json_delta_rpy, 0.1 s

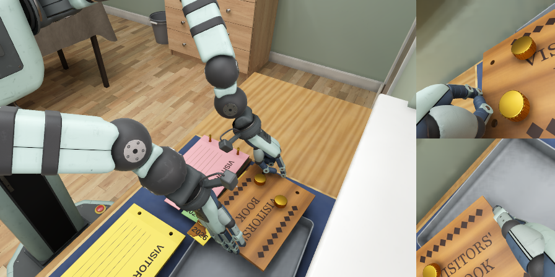R 603 142 131, 29 87 -40, 26 -48 -84, 25, tips 46 87 62, 22 121 81, 4 128 86, -15 121 82. L 577 303 59, -1 -8 -100, -91 -42 5, 0, tips 27 -66 79, 24 -93 102, 4 -34 54, -8 -31 49. Base. Camera 717 -154 595, -40 61 -68, 84 55 1

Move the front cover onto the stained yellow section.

{"right": {"grip": 0.13}}
